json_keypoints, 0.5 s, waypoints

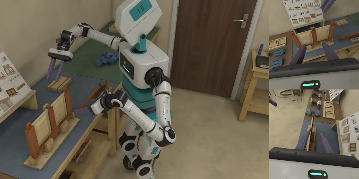R 565 -62 383, 51 52 -68, 72 -69 1, 44. L 480 222 352, 49 -69 -53, -82 -57 0, 66. Base. Camera 715 1294 1194, -36 -74 -56, -91 42 2
{"right": {"points": [504.3, -124.9, 464.6, 542.3, -40.1, 382.3, 588.4, -84.3, 382.7]}, "left": {"points": [421.2, 305.4, 416.1, 444.4, 197.7, 352.0, 514.8, 247.2, 352.2]}, "base": [0.0, 0.0, 0.000]}

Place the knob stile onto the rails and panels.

{"right": {"points": [482.6, -159.3, 473.4, 519.9, -74.5, 390.7, 566.1, -118.6, 390.9]}, "left": {"points": [421.3, 305.6, 415.9, 444.5, 197.9, 351.8, 515.0, 247.5, 352.0]}}
